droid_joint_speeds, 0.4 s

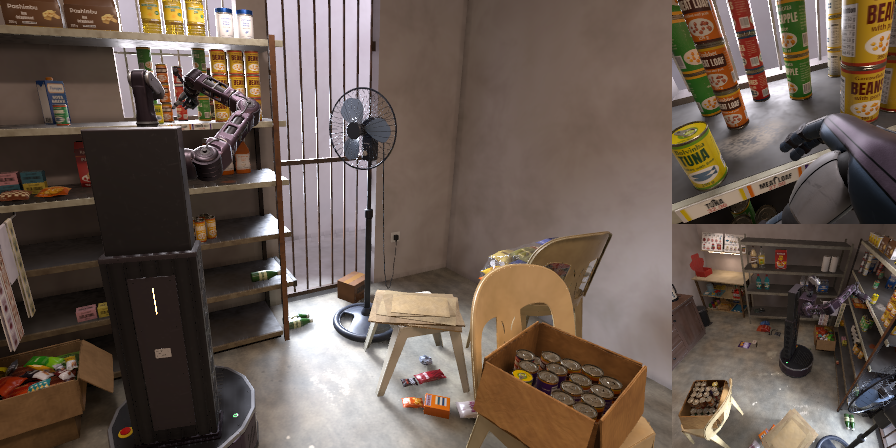R joints 123 32 -81 88 82 -70 102, 567 -18 1327, 30 70 -65, 92 -39 1, 72, tips 12 -3 104, 20 81 105, 5 82 105, -8 33 55, -18 33 50. Torso joints 642. Base. Camera -1292 -323 1348, 93 -19 -30, -20 -98 -1

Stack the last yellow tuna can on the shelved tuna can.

[0.09, 0.08, -0.09, 0.10, 0.07, 0.04, 0.03, 0.11, 0.000, 0.000, 0.000, 0.000, 0.000, 0.000, 0.000, 0.000, 0.000, 0.000, 0.000, 0.000, 0.000, 0.000, 0.000, 0.000, 0.000, 0.000, 0.000]
